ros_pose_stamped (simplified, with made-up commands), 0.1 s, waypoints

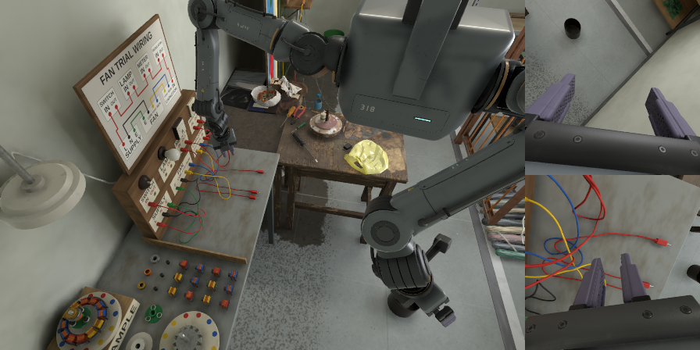R 28 -572 163, -22 -4 -97, -59 80 10, 24. L 457 153 387, -22 48 -85, 67 71 22, 94. Camera 771 -65 1040, -59 -28 -76, -39 92 -4
right_pose: {position: {x: 0.0285, y: -0.5723, z: 0.1625}, orientation: {x: 0.315, y: -0.942, z: -0.017, w: 0.111}}
right_gripper: {position: 0.0241}
left_pose: {position: {x: 0.4570, y: 0.1526, z: 0.3869}, orientation: {x: -0.331, y: -0.904, z: -0.193, w: 0.191}}
left_gripper: {position: 0.0940}

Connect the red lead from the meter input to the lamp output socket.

right_pose: {position: {x: 0.0017, y: -0.5309, z: 0.1189}, orientation: {x: -0.001, y: -0.970, z: -0.139, w: 0.200}}
left_pose: {position: {x: 0.4570, y: 0.1528, z: 0.3869}, orientation: {x: -0.326, y: -0.905, z: -0.192, w: 0.193}}
